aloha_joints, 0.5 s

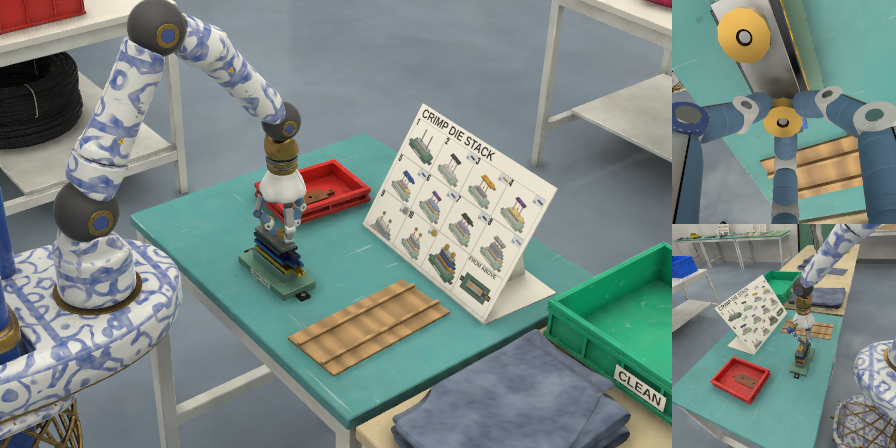R joints -1 23 -6 119 4 38 42, 453 -26 121, 0 0 -100, 64 -77 0, 20, tips 0 -18 145, 15 7 144, -16 11 145. Torso joints 548. Base. Camera -522 -1468 1279, 51 66 -55, 80 -60 1
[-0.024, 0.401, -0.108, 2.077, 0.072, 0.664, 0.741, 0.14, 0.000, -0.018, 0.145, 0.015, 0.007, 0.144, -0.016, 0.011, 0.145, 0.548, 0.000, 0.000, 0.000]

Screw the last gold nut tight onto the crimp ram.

[-0.199, 0.407, -0.313, 2.085, 0.194, 0.670, 1.485, 0.03, 0.000, 0.001, 0.135, -0.012, 0.000, 0.128, 0.005, -0.010, 0.128, 0.549, 0.000, 0.000, 0.000]
